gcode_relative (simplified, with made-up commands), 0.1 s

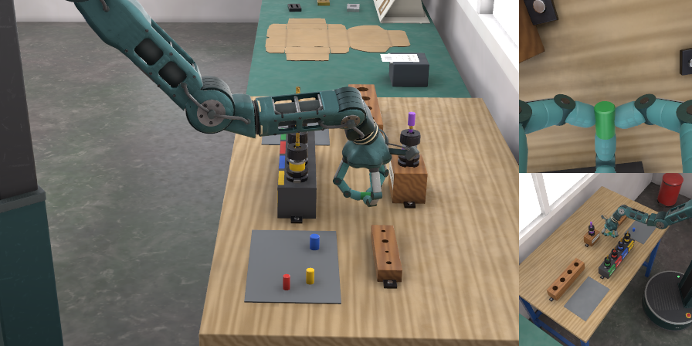R 581 -203 29, 2 2 -100, -98 -19 -2, 14, tips 0 -17 136, 13 8 135, -12 7 136. Base. Camera -518 -1400 849, 52 74 -42, 82 -57 -1

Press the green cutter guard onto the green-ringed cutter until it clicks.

G91 G1 X-3.7 Y-0.9 Z-1.9 A0.0 B0.5 C-3.8 S0.0
